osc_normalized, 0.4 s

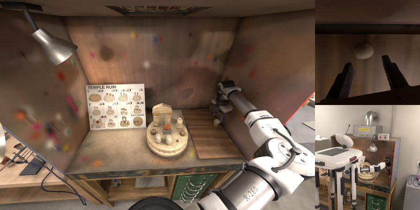R 744 -418 965, 4 -18 -98, -97 -24 1, 51. Base. Head -2 36. Camera 257 -4 1434, 80 -3 -59, -4 -100 0

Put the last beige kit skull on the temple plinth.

[0.015, -0.036, -0.008, -0.003, -0.001, 0.047, 0.08, 0.000, 0.000, 0.000, 0.000, 0.000]
